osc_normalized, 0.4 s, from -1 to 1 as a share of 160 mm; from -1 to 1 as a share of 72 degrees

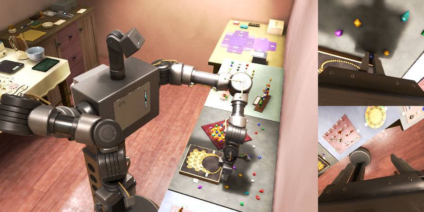R 447 -382 404, 0 0 -100, 0 -100 0, 110. L 501 254 28, 0 0 -100, 43 -90 0, 12. Camera 898 -715 1206, -52 61 -60, 75 66 0

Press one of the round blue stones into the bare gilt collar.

[0.000, 0.000, 0.000, 0.000, 0.000, 0.000, -1.00, -0.298, -0.096, 0.243, -0.001, -0.002, -0.137, 0.99]
